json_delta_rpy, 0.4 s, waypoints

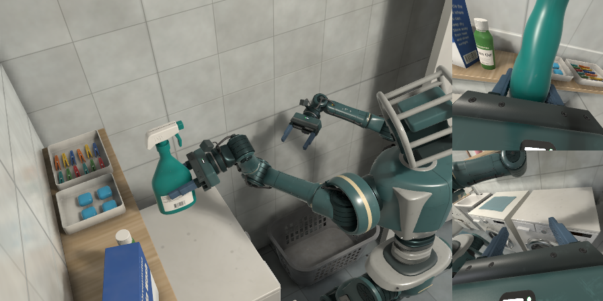R 464 135 277, -45 84 -29, 88 47 -1, 84. L 213 685 561, 7 97 -23, 100 -8 -2, 56. Camera -546 814 1332, 70 -27 -66, -43 -90 -9

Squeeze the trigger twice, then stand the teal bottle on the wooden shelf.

{"right": {"position": {"x": -0.2, "y": -0.6, "z": 0.2}}, "left": {"position": {"x": -4.8, "y": 130.6, "z": -10.3}, "rotation": {"roll": 0.3, "pitch": -0.2, "yaw": 0.0}, "grip": 0.43}}
